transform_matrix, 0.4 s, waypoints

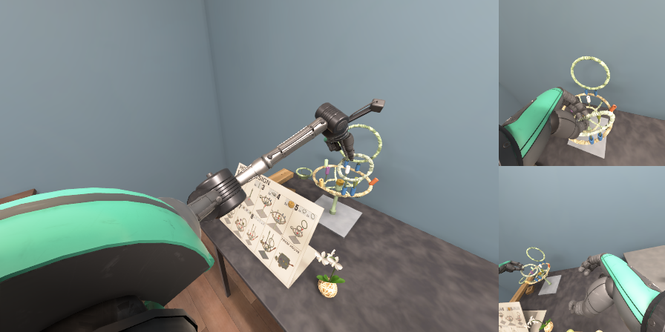R 431 -265 498, 20 81 -55, 97 -23 0, 60, tips 15 9 124, 24 85 125, 7 85 125, -10 40 66, -21 39 60. L 690 249 377, 32 -35 -88, -81 -59 -6, 1, tips 15 -40 124, 23 -56 124, 7 -56 125, -10 -43 56, -22 -42 51. Base. Head 48 28. Camera 91 68 664, 56 66 -50, 74 -67 -5
right matrix: 0.124 0.973 0.196 0.431 0.535 -0.231 0.812 -0.265 0.836 0.004 -0.549 0.498; gripper: 0.060; thumb: 0.015 0.009 0.124; index: 0.024 0.085 0.125; middle: 0.007 0.085 0.125; ring: -0.010 0.040 0.066; little: -0.021 0.039 0.060
left matrix: 0.496 -0.807 0.320 0.690 -0.728 -0.587 -0.355 0.249 0.474 -0.057 -0.879 0.377; gripper: 0.001; thumb: 0.015 -0.040 0.124; index: 0.023 -0.056 0.124; middle: 0.007 -0.056 0.125; ring: -0.010 -0.043 0.056; little: -0.022 -0.042 0.051
base: 0.000 0.000 0.000
head: 0.843 0.481

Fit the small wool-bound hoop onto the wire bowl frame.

right gripper: 0.061; ring: -0.010 0.041 0.066
left matrix: 0.496 -0.807 0.320 0.690 -0.727 -0.587 -0.355 0.249 0.474 -0.057 -0.878 0.366; gripper: 0.000; thumb: 0.016 -0.064 0.113; index: 0.020 -0.042 0.118; middle: 0.005 -0.045 0.119; little: -0.021 -0.041 0.052
head: 0.842 0.480
